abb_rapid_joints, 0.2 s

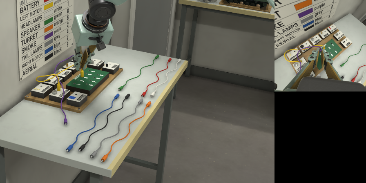R joints 9 44 92 -49 25 78, 994 -260 895, 38 -38 -84, -71 -71 0, 10. Torso joints 25. Camera 309 1178 1577, 27 -86 -44, -94 -34 8
MoveAbsJ [8.9,44.3,91.7,-49.3,24.7,78.2], vmax, fine, tool0;
g_MoveTo 10.3;
Set_torso [24.7];

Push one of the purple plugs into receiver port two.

MoveAbsJ [8.8,45.1,92.1,-51.9,24.0,80.8], vmax, fine, tool0;
g_MoveTo 0.0;
